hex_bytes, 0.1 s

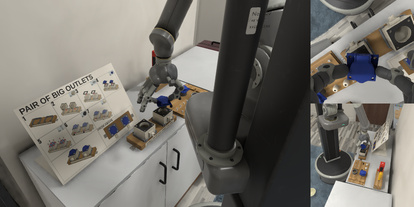R 28 533 771, 0 100 1, -97 0 -26, 49, tips 0 -37 160, 30 96 176, 0 35 163, -30 95 175. Base. Camera 674, 0 58 81, 100 1 0

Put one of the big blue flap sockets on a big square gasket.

86C92D80A7FE7FF5DBC7B800800800800800800800800800800800800800800800
